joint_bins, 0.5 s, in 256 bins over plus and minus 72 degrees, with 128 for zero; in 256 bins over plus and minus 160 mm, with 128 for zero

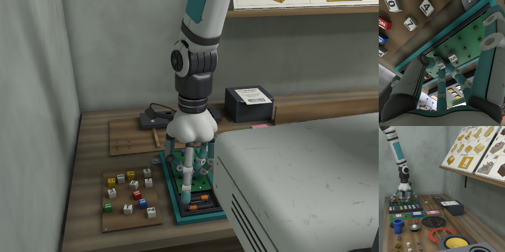R joints -20 41 118 3 20 109, 476 156 856, 0 2 -100, -4 -100 -2, 15, tips 0 -15 147, 104 -34 136, 9 13 147, -9 13 147, -107 -35 134. Torso joints 762. Base. Camera -133 320 1289, 86 -23 -46, -25 -97 0

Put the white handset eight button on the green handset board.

128 128 128 130 128 126 22 128 126 129 128 128 128 129 130 129 127 130 129 128 128 128 128 128 128 128
